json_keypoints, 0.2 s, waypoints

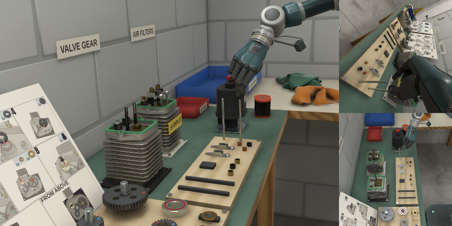R 415 -314 989, 43 1 -90, -1 100 1, 6, tips 15 32 125, 16 62 126, 6 44 74, -10 40 66, -21 39 59. Base. Camera 176 746 1240, 38 -88 -28, -92 -39 -5
{"arm": {"points": [363.8, -315.6, 1097.7, 415.1, -326.9, 989.0, 414.9, -301.2, 989.3], "thumb": [15.2, 31.9, 124.6], "index": [15.7, 61.7, 125.6], "middle": [6.3, 43.6, 74.3], "ring": [-9.9, 40.2, 66.0], "little": [-21.4, 39.1, 59.5]}, "base": [0.0, 0.0, 0.000]}

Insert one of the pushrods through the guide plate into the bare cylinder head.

{"arm": {"points": [364.5, -315.4, 1093.0, 415.6, -327.0, 984.2, 415.4, -301.3, 984.4], "thumb": [15.2, 31.7, 124.7], "index": [15.7, 61.9, 125.7], "middle": [6.2, 43.6, 74.4], "ring": [-9.7, 40.3, 66.4], "little": [-21.2, 39.2, 59.6]}}
